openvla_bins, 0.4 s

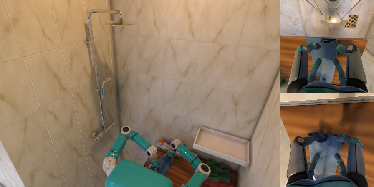R 257 599 1620, -22 78 58, 27 62 -73, 66, tips 0 -40 123, 39 0 123, 0 39 123, -40 0 123. L 118 646 1475, 13 89 43, -95 23 -19, 50, tips 0 32 123, 31 0 123, 0 -31 123, -32 0 123. Base. Camera 1357, 0 -87 -49

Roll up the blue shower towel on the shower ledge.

127 107 116 117 138 110 134 128 128 128 128 128 128 128 128 128 128 128 128 128 128 128 128 128 128 102 128 128 128 128 128 128 128 128 128 128 128 128 128 128 128
